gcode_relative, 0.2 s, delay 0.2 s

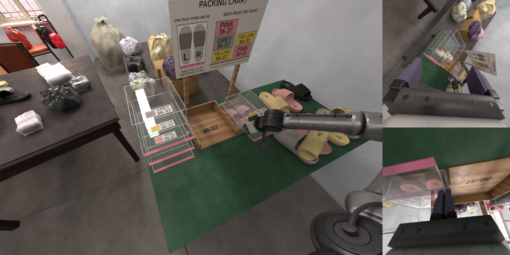R 398 -531 106, 49 -10 -86, 19 98 0, 2. L 505 168 654, 55 -33 -76, 30 -77 56, 94. Base. Head -36 52. Camera 221 -44 659, 50 -36 -79, -59 -81 0

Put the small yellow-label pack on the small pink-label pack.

T1 G91 G1 X0.0 Y0.0 Z0.0 A0.0 B0.0 C0.0 S21.6
